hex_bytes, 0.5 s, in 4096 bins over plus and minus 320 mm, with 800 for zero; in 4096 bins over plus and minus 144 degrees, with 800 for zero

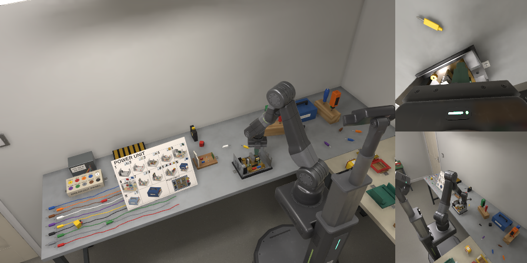R 256 1422 1334, 0 100 0, 100 0 -5, 0. Base. Camera 1470, -5 67 74, 100 8 0

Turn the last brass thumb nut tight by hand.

7F97FF824802807784FFF800800800
